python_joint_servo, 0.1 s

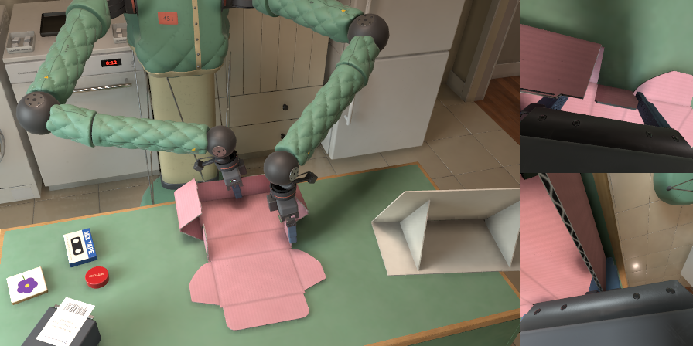R joints 76 24 -91 100 79 -73 -15, 724 101 17, 0 23 -97, -100 -3 0, 3. L joints 96 33 -115 84 92 -75 -38, 893 211 40, 0 14 -99, 100 2 1, 106. Torso joints 721. Base. Camera 1851 -88 1092, -74 17 -66, 20 98 3
right.servo_j([1.335, 0.413, -1.587, 1.747, 1.386, -1.271, -0.264])
right.gripper.move(0.003)
left.servo_j([1.679, 0.573, -2.002, 1.462, 1.605, -1.309, -0.669])
left.gripper.move(0.106)
torso.move(0.721)
base.move(0.000, 0.000, 0.000)

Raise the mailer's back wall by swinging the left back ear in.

right.servo_j([1.332, 0.409, -1.592, 1.740, 1.385, -1.275, -0.263])
right.gripper.move(0.000)
left.servo_j([1.690, 0.576, -2.010, 1.473, 1.613, -1.310, -0.665])
